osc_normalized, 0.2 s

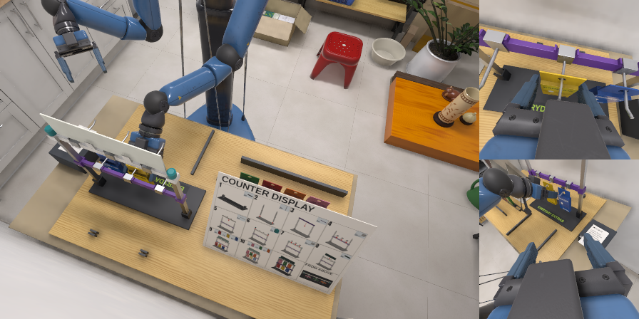R 417 -313 1111, 66 50 -56, 61 -79 0, 94. L 675 -74 993, 78 -12 -61, -15 -99 -1, 78. Base. Camera 985 257 1763, -48 -4 -88, -18 98 5

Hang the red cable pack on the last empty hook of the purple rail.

[0.000, 0.000, 0.000, 0.000, 0.000, 0.000, -1.00, -0.094, 0.014, 0.021, 0.000, 0.000, 0.000, -0.65, 0.000, 0.000, 0.000]
